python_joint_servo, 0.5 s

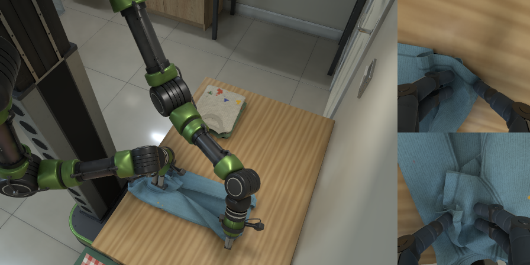R joints -33 -19 116 33 -74 122, 299 -10 806, 0 0 -100, -3 -100 0, 27, tips 0 -23 145, 12 21 147, -12 21 147. L joints -27 27 61 31 -67 120, 576 -87 799, -1 5 -100, 18 -98 -5, 25, tips 0 22 145, 12 -21 146, -12 -21 146. Torso joints 649. Base. Camera 642 -437 1805, -26 53 -81, 90 44 -1
right.servo_j([-0.581, -0.333, 2.029, 0.577, -1.299, 2.131])
right.gripper.move(0.027)
right.move_thumb(0.000, -0.023, 0.145)
right.move_index(0.012, 0.021, 0.147)
right.move_middle(-0.012, 0.021, 0.147)
left.servo_j([-0.473, 0.472, 1.070, 0.550, -1.174, 2.101])
left.gripper.move(0.025)
left.move_thumb(0.000, 0.022, 0.145)
left.move_index(0.012, -0.021, 0.146)
left.move_middle(-0.012, -0.021, 0.146)
torso.move(0.649)
base.move(0.000, 0.000, 0.000)

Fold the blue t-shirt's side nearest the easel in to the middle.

right.servo_j([-0.578, -0.334, 2.024, 0.580, -1.294, 2.125])
right.move_index(0.012, 0.022, 0.146)
right.move_middle(-0.012, 0.022, 0.146)
left.servo_j([-0.527, 0.547, 0.970, 0.395, -1.210, 2.192])
left.gripper.move(0.027)
left.move_thumb(0.000, 0.023, 0.146)
left.move_index(0.012, -0.021, 0.147)
left.move_middle(-0.012, -0.021, 0.147)
